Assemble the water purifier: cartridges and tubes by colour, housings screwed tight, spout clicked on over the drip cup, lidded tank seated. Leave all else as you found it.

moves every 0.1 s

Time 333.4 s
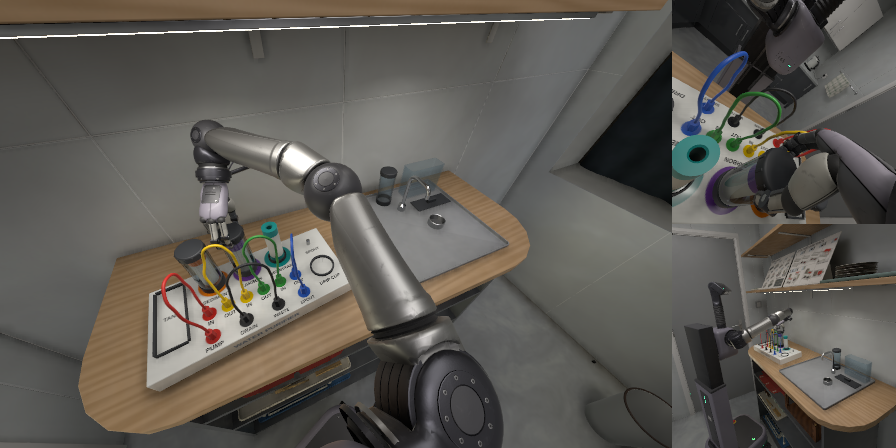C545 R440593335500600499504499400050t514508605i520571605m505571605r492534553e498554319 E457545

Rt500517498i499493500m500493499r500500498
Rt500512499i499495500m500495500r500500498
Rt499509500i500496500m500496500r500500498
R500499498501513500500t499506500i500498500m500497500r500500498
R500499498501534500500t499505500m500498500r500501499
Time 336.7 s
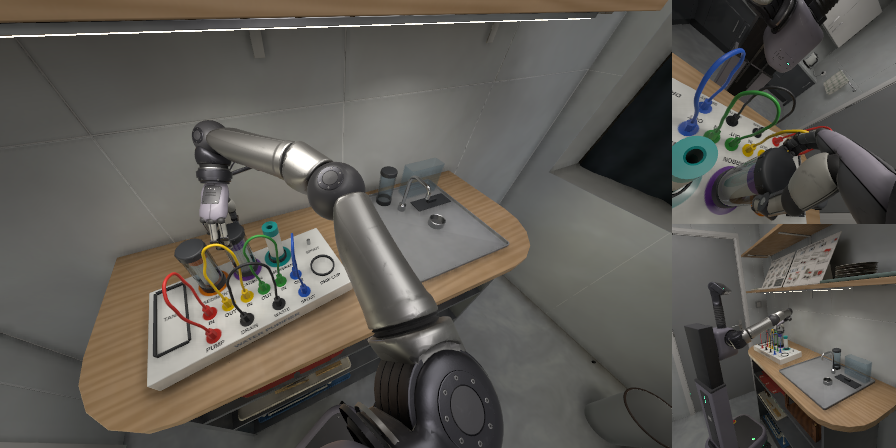C545 R440594335500600500502500400055t513504605i520572605m506572605r492534555e499554320 E457545

Rt500507500i500497500m500496500
Rt501523497i499489499m499488498r500500498
Rt503537492i498482498m499481496
Rt502533493i499485498m499484496r500500498
R500499498500504500500t502524497i499489499m500488498r500500498
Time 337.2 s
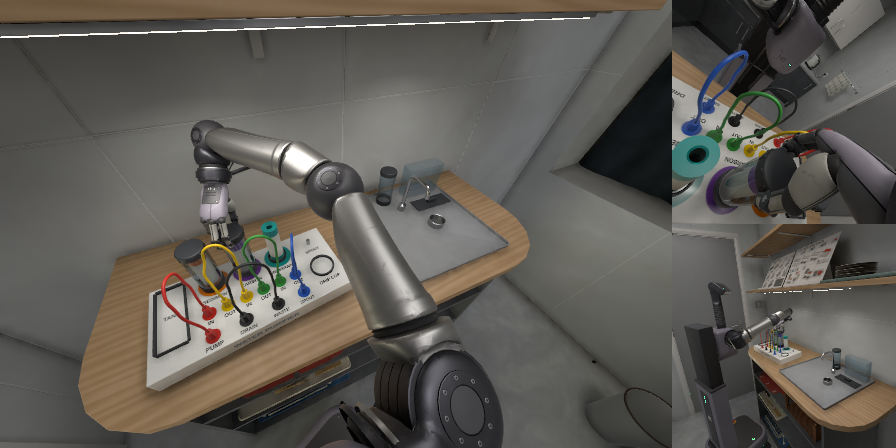C545 R440594335500600500503500400050t513508605i520569605m505571605r492534553e499554320 E457545

R499499498500522500500t501515499i499494500m500493499r500500498
R499499498500544499500t501508500i499497500m500496500r500500498
R500499499500561499500t500505500i500498500m500497500r500500498e561487511
R500499499499570500500t499503500i500499500m500498500r500500498
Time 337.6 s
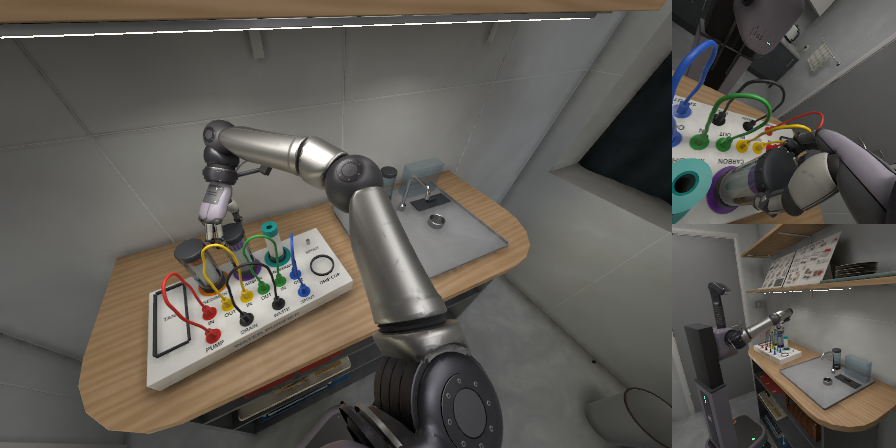C545 R440594335501600501468501405052t513506605i520570605m505572605r492534551e509551322 E457545

R500499499499572501500t500505500i500498500m500496499r500500498
R500499499499573501500t501509500i499495500m500494499r500501498
R500499499500573501500t501514499i499492499m500491498
R499499499500572501500t501516498i499491499m500489498r500501499
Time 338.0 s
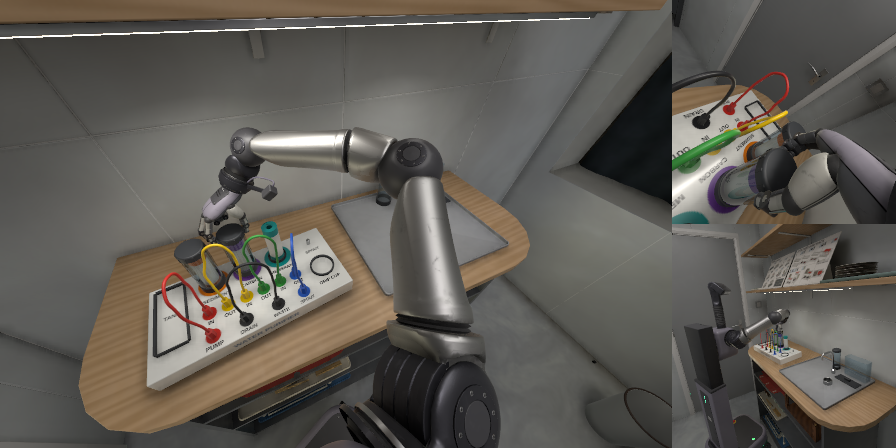C545 R440594335501600501410501457051t512508605i520571605m505572605r492535548e528544321 E457545

R499500498500572500500t501515499r500501499
R499500499500572500500t501510499i499494500m500493499e485430441
R500500499500572500500t501504500i500498500m500498500
R502499501501569501500t501500500i500501500m500501500r500499501
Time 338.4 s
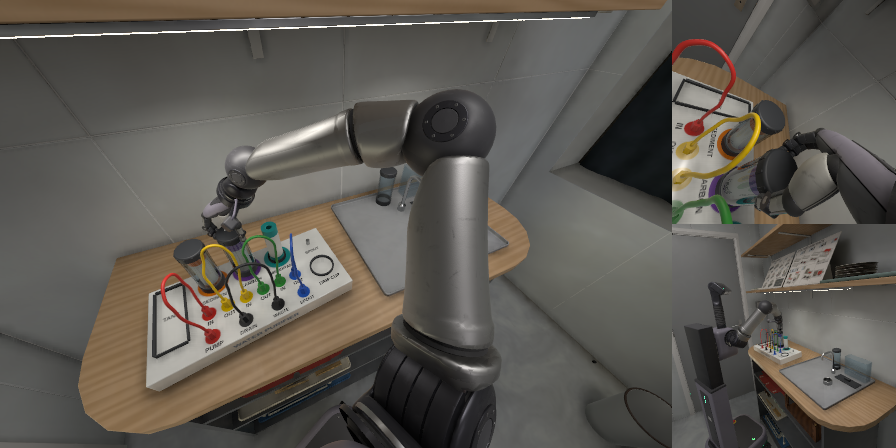C545 R439594334502600499406502533052t511507605i520570605m506572605r492536548e526524305 E457545

R503499502501548501500t501498500i500503500m500502500
R503498502501521501500t502497500i500504500m500503500
R502499501501485500500t501495500i500504500m500503500
R502500501500457500500i500505500m500504500r500499503
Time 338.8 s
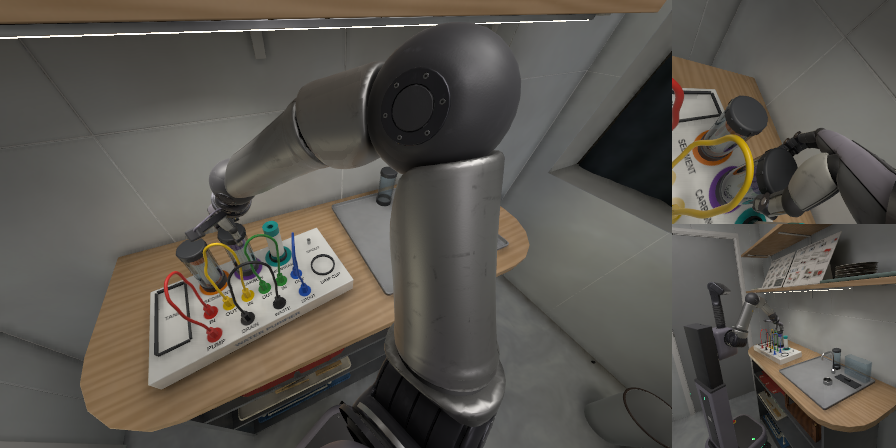C545 R440594335500600500423500564059t512504605i520575605m506576605r492535548e517515292 E457545

R501500500500439500500t500497500m500502500r500499505
R501499502501433501500t500498500
R501498503501431501500r500500504
R502498502501430502500
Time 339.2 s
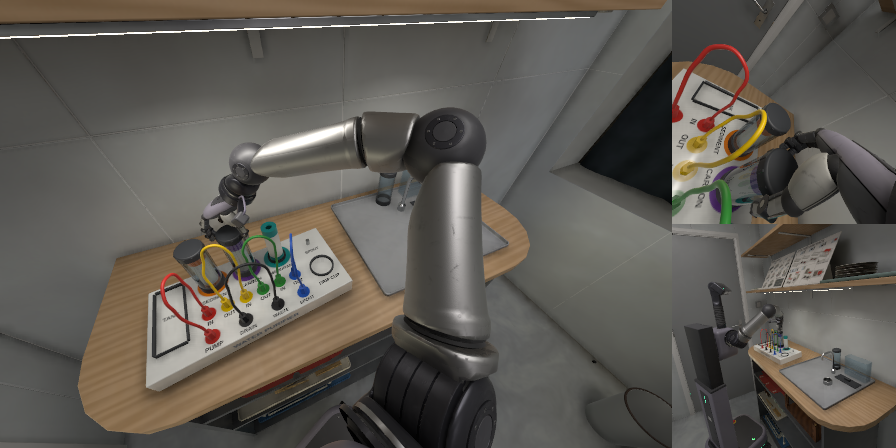C545 R439594334502600500400502500065t512501605i520578605m506578605r492534554e531535315 E457545

R501498501500429502500
R501498500500428502500
R500499499500428501500
R500499498500428501500t500503500i499495500m499495500
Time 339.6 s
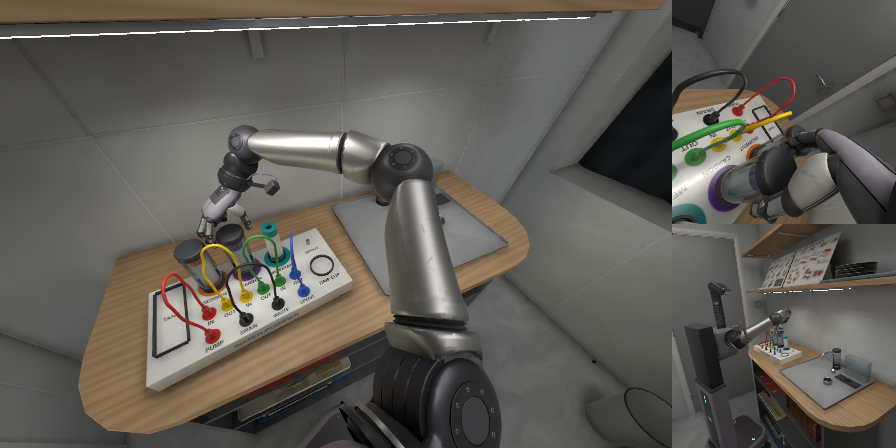C545 R440594335501600501429501430065t512501605i520578605m506578605r492534555e521548323 E457545

R499500498500428501500t500504500
R500499498499432501500t500504500i500495500m500495500
R500499498499451500500t500504500i500496500m500496500
Rt500503500m500498500
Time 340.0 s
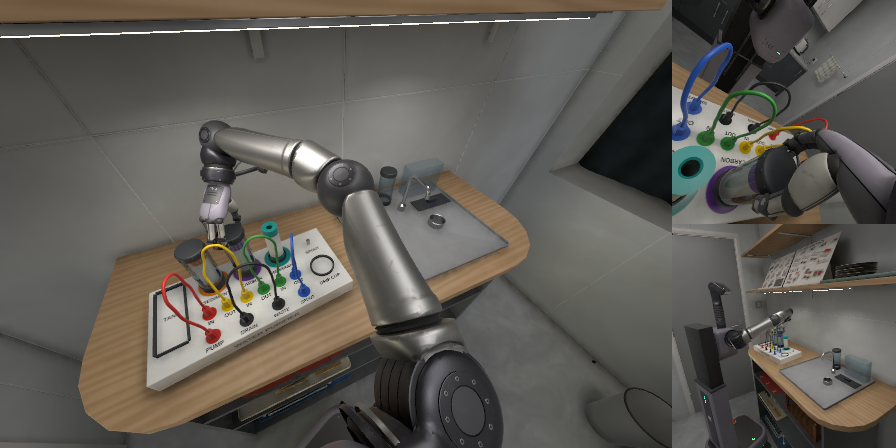C545 R440594335500600500494500400055t513505605i520573605m505573605r492534555e501554321 E457545

Rt501517499i499491500m500492499r500500499
Rt502530495i499485499m500486498r500500497
Rt502532494i499484498m500484497
Rt501527495i499486498m500486497
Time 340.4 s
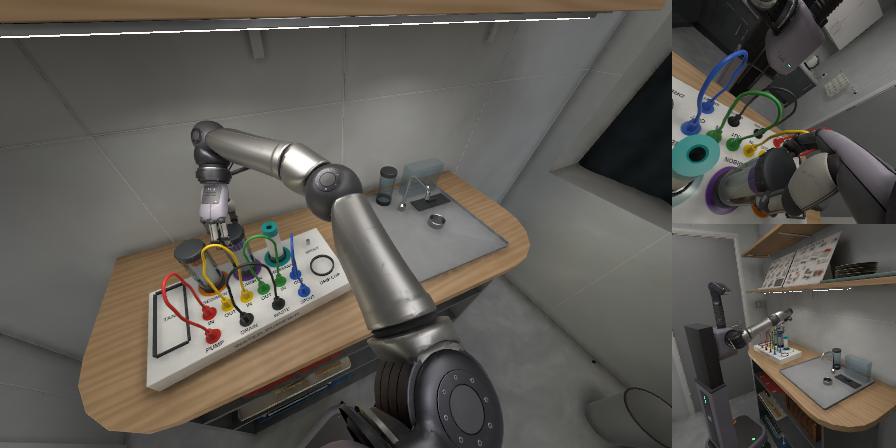C545 R440594335500600500503500400050t513508605i520570605m505571605r492534552e498554320 E457545

Rt500519497i500490499m500490498r500500498
Rt500514499i500493500m500492499r500500498
Rt500511500i500495500m500494500r500500498
Rt500508500i500496500m500496500r500500498
R501499499t500506500i500497500m500497500r500501498
Rt500506500
Rt500507500m500496500
Rt500510499i499495499m501494499r500501500
Rt500512499i499494500r500501499
Rt500512499m500493499
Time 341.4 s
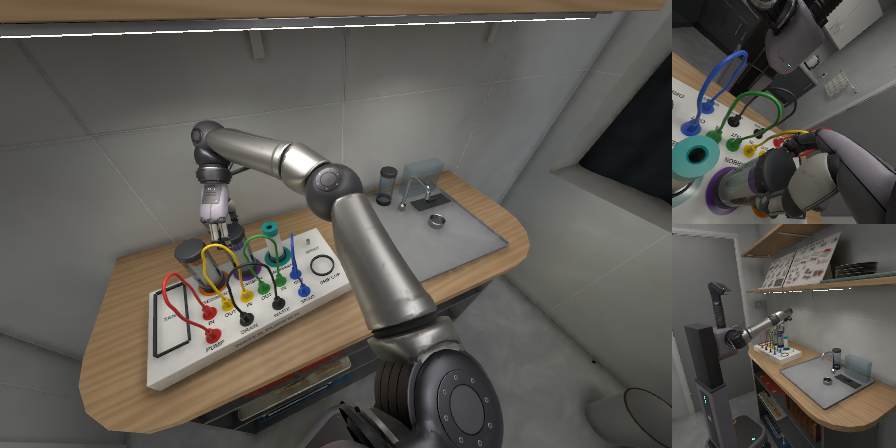C545 R440594335500600500503500400051t512507605i520570606m505571605r492536548e499554320 E457545

Rt500510500i500495500m500495499
R501499499501512500500t500506500i500497500m500496500
R501499499501533500500t500505500m500497500r500500501
R501499499501554500500e556489513
R501500499500566500500t501508500i500496500m500495499
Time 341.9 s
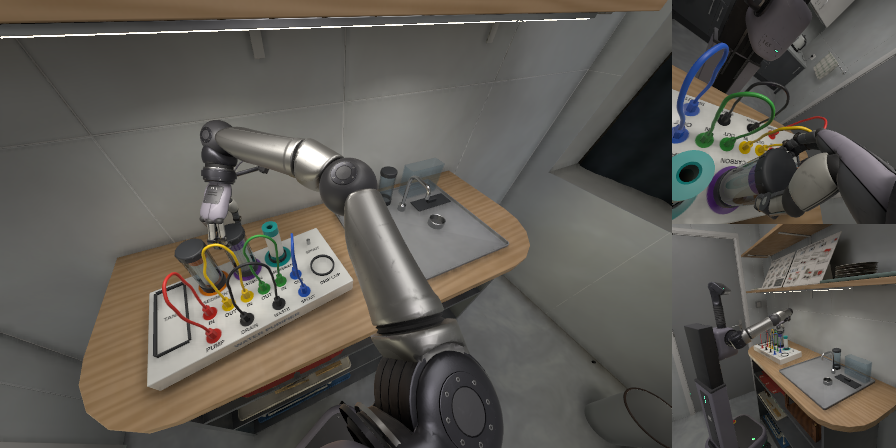C545 R440594335501600501477501403052t511506605i520571606m505572606r492536548e507552322 E457545

R500500499499571500500t502510500i499494500m500493499
R500500499499573501500t503511499i499493499m500492498r500500499
R500500499499573501500t503511499i499492499m500491498
R500500499500573501500t503512499m500490499
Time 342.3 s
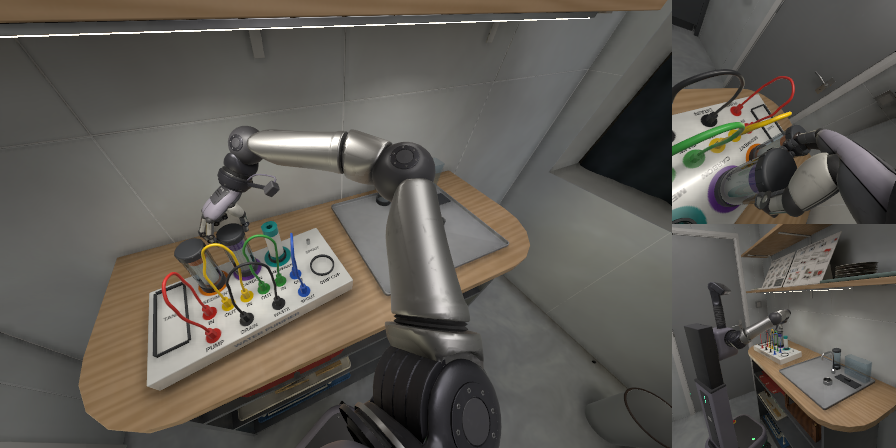C545 R440594335501600501415502448051t512508604i520571605m505572605r492536548e527546322 E457545

R500500499500572501500t502509500i499493500m500493500e525453469
R500500498500572501500t501506500i499495500m500494500
R501500498500572501500t500503500i500497500m500497500
R501500499500573500500t500501500i500500499m500500499
